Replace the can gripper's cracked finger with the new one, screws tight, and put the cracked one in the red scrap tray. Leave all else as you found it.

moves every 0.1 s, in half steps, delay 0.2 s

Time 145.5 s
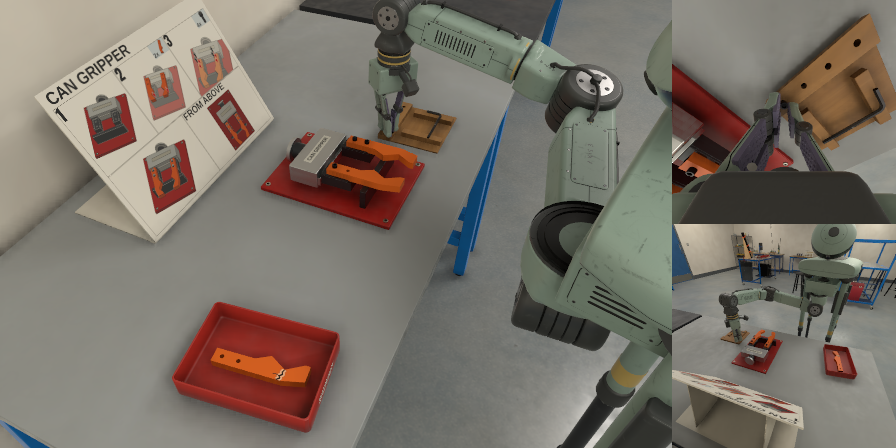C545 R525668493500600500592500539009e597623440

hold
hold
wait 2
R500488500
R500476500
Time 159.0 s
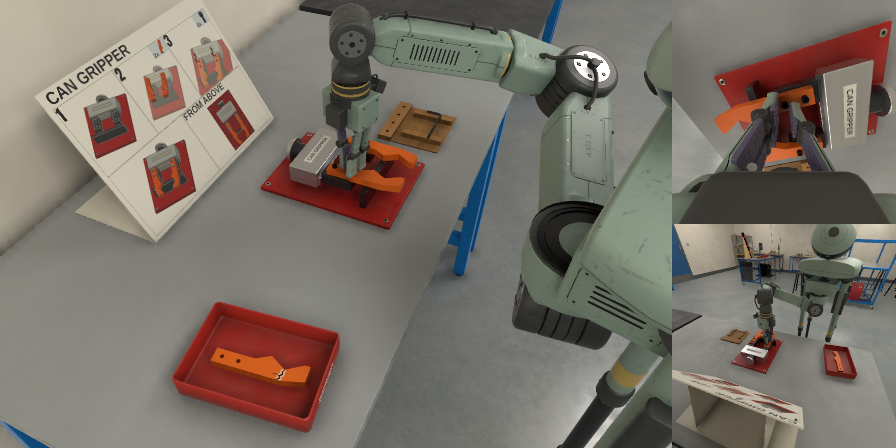C545 R503656447500600499410500543014e591614440

R506500496500614500500
R507500495501624498500e510456480
R505500494499624497497e504478491
R503500493498622499500e504496497
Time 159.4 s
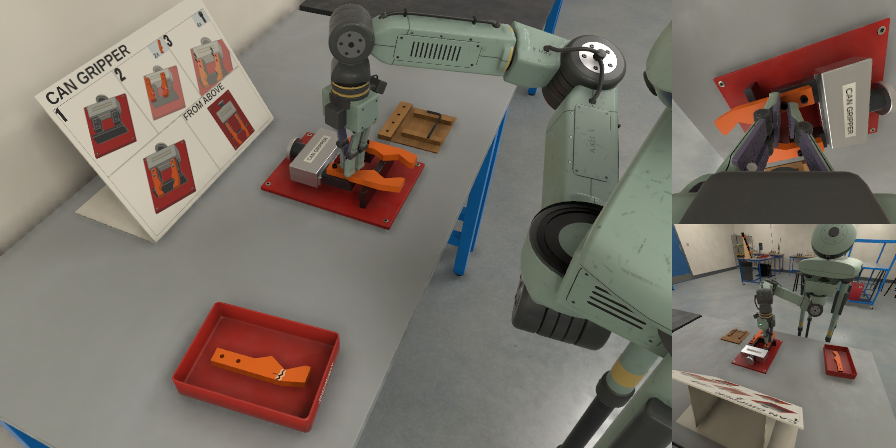C545 R503656446499600500444500583009e593606437

R502500492498622499500e502504501
R502500492499622497500e501496498
R499498493499620497500e500498500
R500498496498604499505e496504503
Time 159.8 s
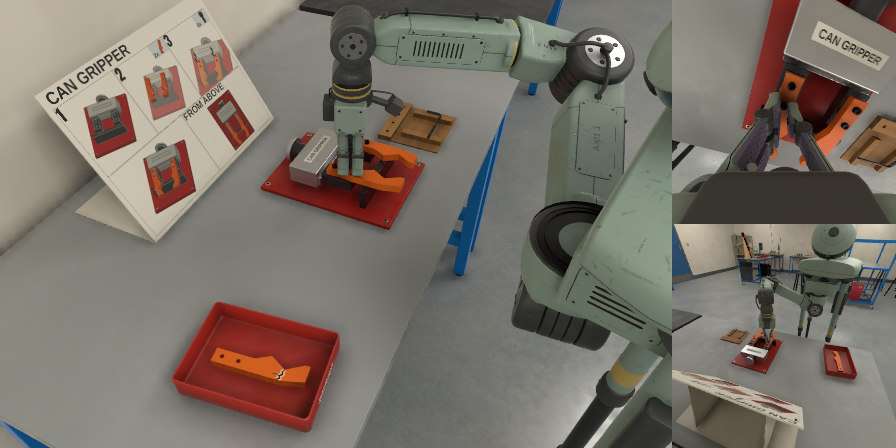C545 R503656445499600500541500591008e593605436

R501498498500522500500
R504500502500434500500
R503502504500390500500e496546518
R504502506500380500500
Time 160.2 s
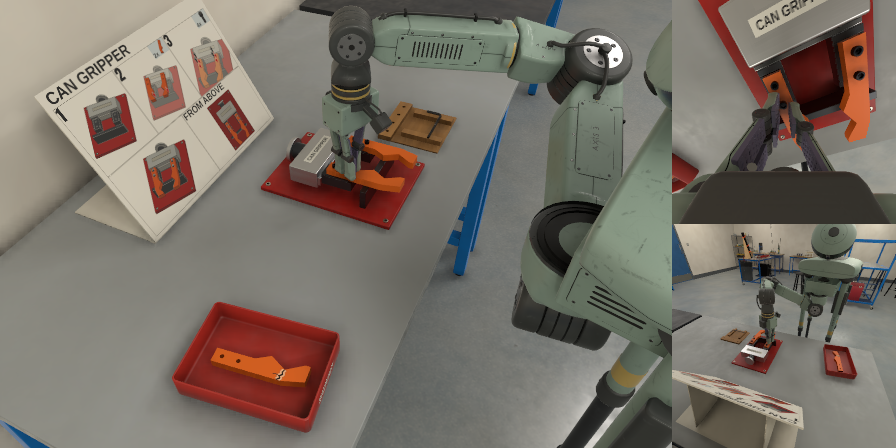C545 R503655444500600500565500576013e592609438

R502500505500380500500e497514505
R499500506500378500500e497500501
R497500507502378501500e496498500
R496500505500378500500e496498500
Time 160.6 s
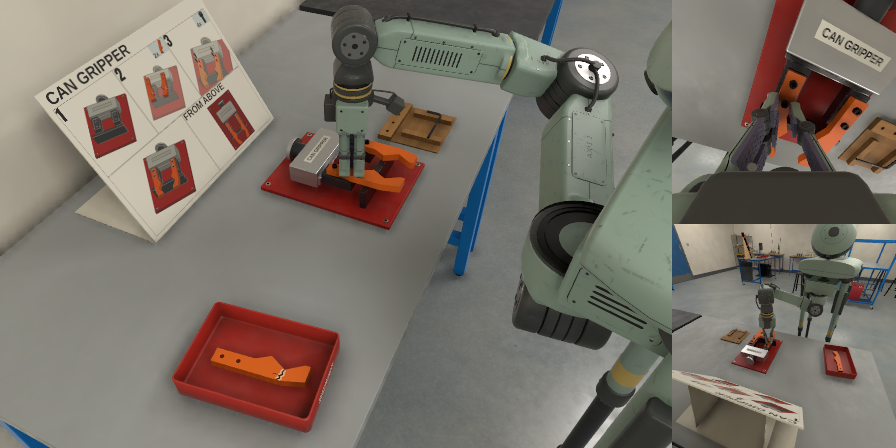C545 R504656445500600499483500599013e592614440

R496500505500380500500e492504503
R496500503502396501494e496492498
R497500501502476501500e504474491
R504500497500568500500
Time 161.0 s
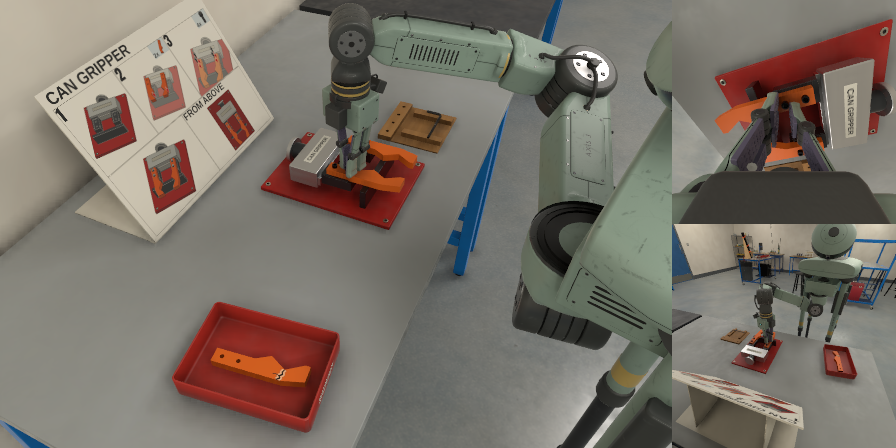C545 R503656447500600499409500542012e591614440

R507500495498612499500e510460483
R507500495498624499500e510454478
R505500494500624500497e505478489
R503498493499624497500e503488495
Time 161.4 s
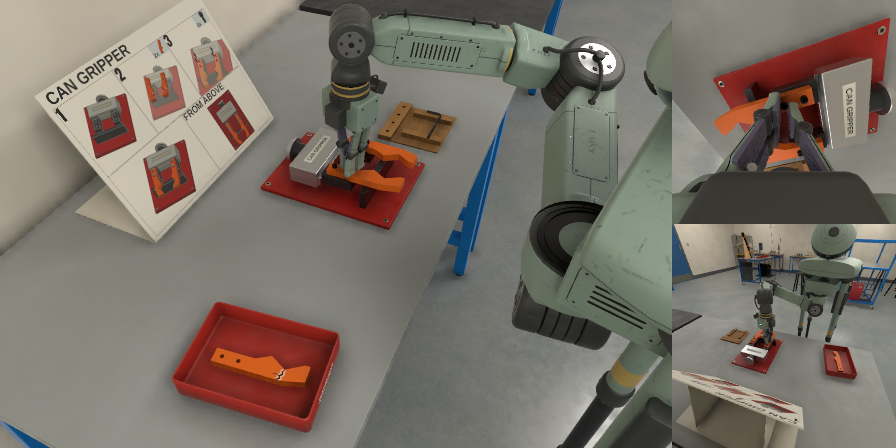C545 R503656446499600500443500582009e593606437

R502498492498626499500e500500500
R502498492498622499500e500500500
R499498493498622499500e499502502
R500498496499604497505e496504503
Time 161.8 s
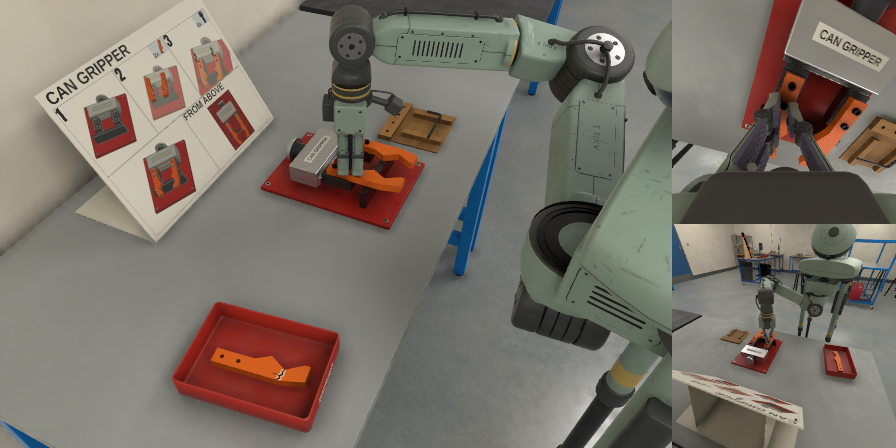C545 R503656445499600500531500595009e593605436

R501498498500524500500
R504498502500434500500
R503502504500388500500e496544518
R502502505500382500500
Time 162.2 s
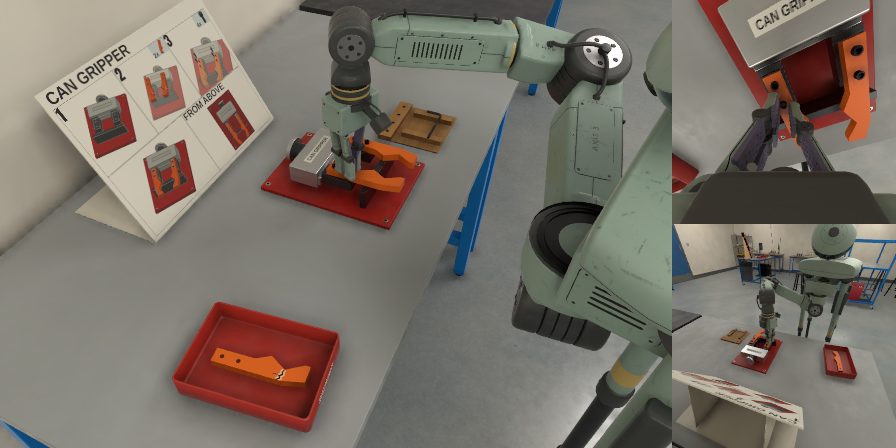C545 R503655444499600500565500576014e593610438

R502500505500378500500e495516506
R499500506500380500500e497502501
R497500505502380501500e496498500
R496500505502380501500e496498500
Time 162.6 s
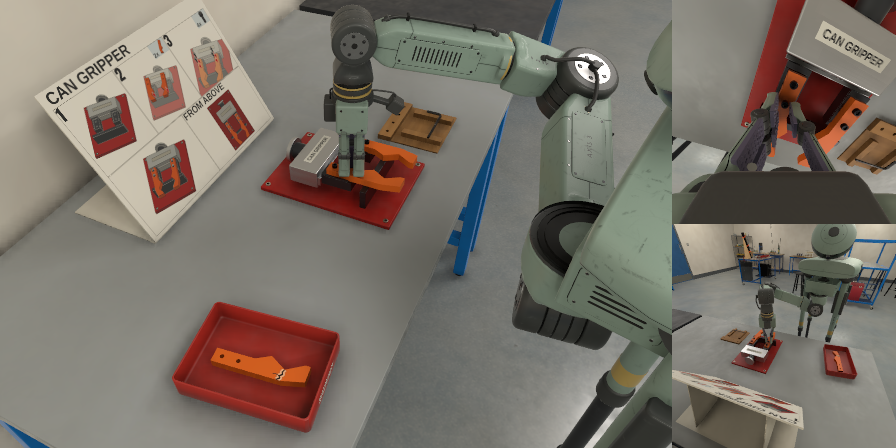C545 R504656446500600499483501599014e592614440

R496500505500378500500e494506504
R496500505500394500494e496492498
R499500502500478500500e504472491
R504500497500568500500
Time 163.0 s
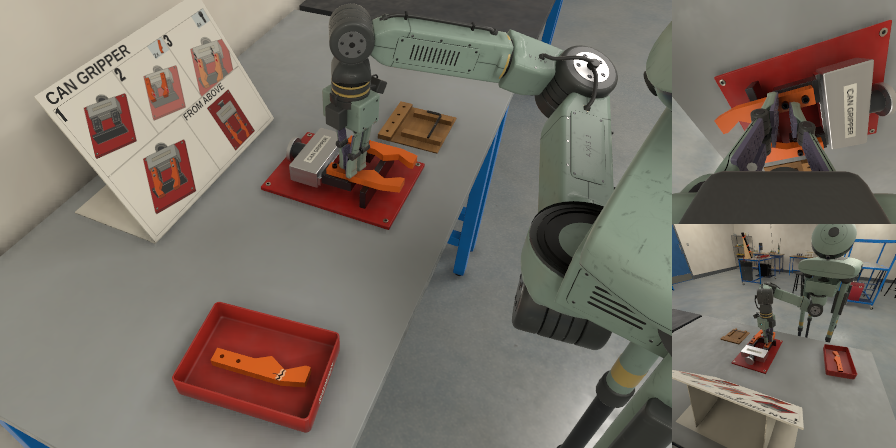C545 R503656447500600499409500542014e591614440

R507500495500612500500e511458481
R505500494500620500497e510454478
R505500494499624497500e504480491
R503500493498622499500e502490496
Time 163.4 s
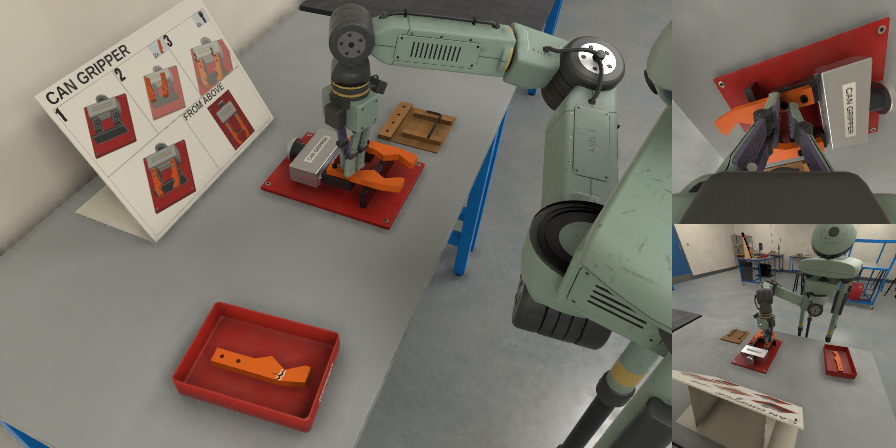C545 R503656446499600500444500583009e593606436

R502500492498624499500e500500500
R502498492498620499500e498500499
R499498493498620499500e496504503
R498498495498608499505e496504503
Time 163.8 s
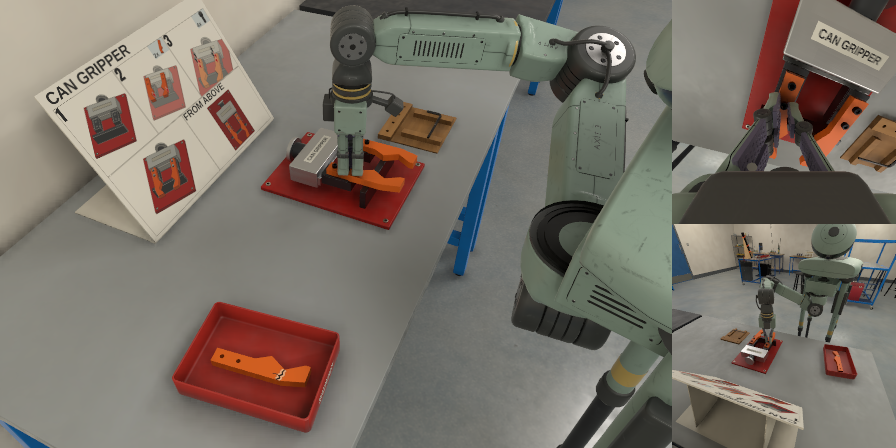C545 R503656445499600500530500595009e593605436

R501498498500524500500
R504500502500432500500
R505502504500388500500
R503502508500378500500e492544516
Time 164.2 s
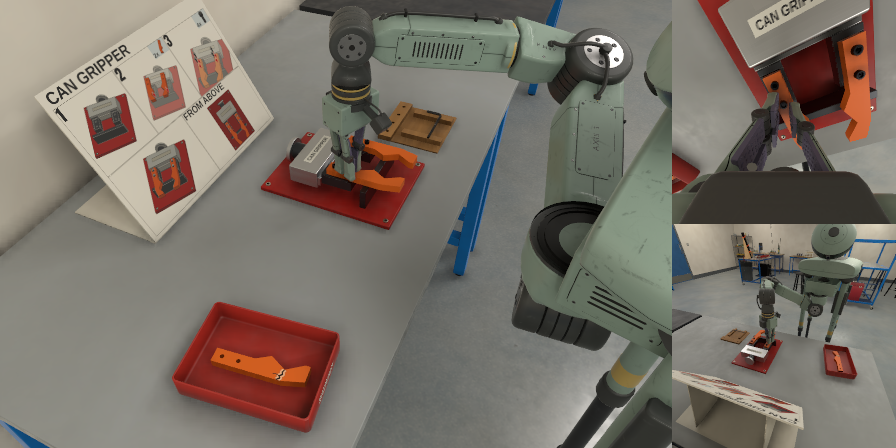C545 R503655444499600500566500575014e593609438

R499500506501378498500e496510505
R497500505501378498500e495500502
R497500505500380500500e496504503
R497500505500380500500e497500501
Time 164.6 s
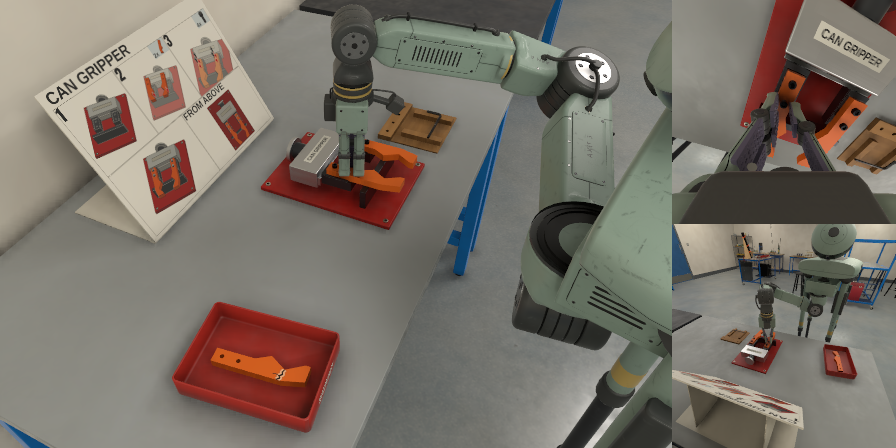C545 R504656446500600500483500598014e591614440

R496500505502378501500e496506503
R495500502502394501493e499492497
R499500502500478500500e505470489
R504500500500570500500
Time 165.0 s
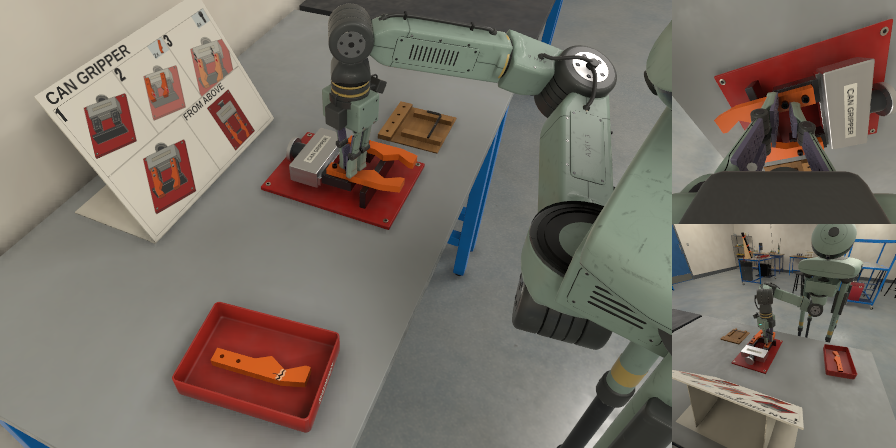C545 R503656446500600500413500549014e591614440

R506500496500614500500e512462484
R507500495500624500500e510456480
R505500494498622499500e507480490
R503500493498622499497e503488495
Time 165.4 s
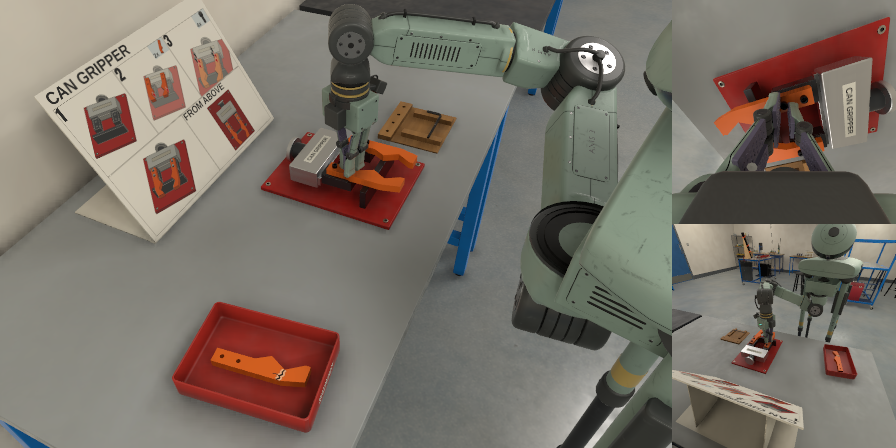C545 R503656446499600500445500583009e593606437

R502498492498622499500e500500500
R502498492498622499500e500500500
R499498493498622499500e499504502
R499498493499612497500e495500502
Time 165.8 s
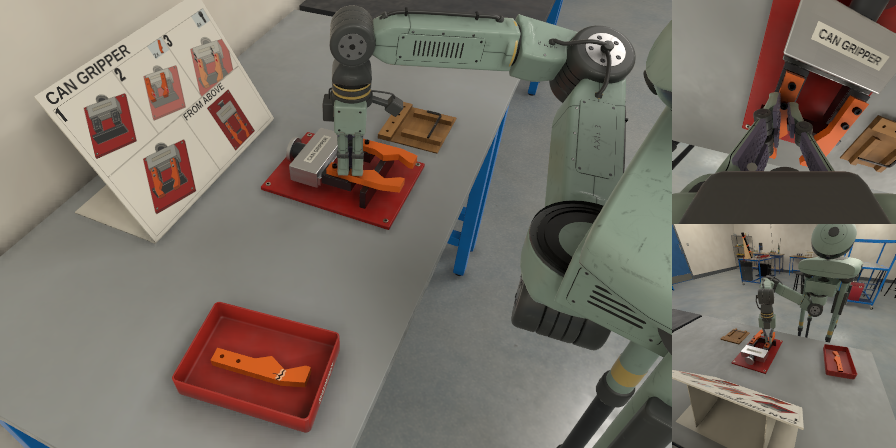C545 R503656445499600500531500595009e593605436

R500498496498570499500
R501498498500528500500
R503498499500506500500
hold
